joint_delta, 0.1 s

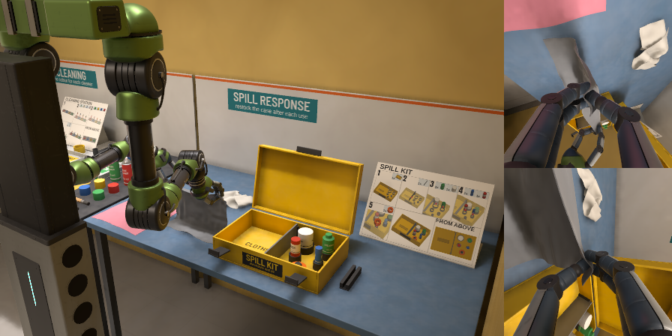R joints -19 -8 108 -5 -87 19, 530 -113 996, 81 -1 -59, 59 0 81, 0, tips 0 -4 145, 12 3 148, -12 6 147. L joints 1 -5 102 43 -50 156, 533 109 995, 16 -47 -87, 93 -24 30, 0, tips 0 4 145, 12 -3 148, -12 -1 147. Torso joints 798. Base. Camera -700 -1067 1736, 78 50 -38, 54 -84 -1

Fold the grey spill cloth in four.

R523557418518497479500t500522487i500481489m500482491 L497548414514526474500t500481490i500518491m500517491 B500500500
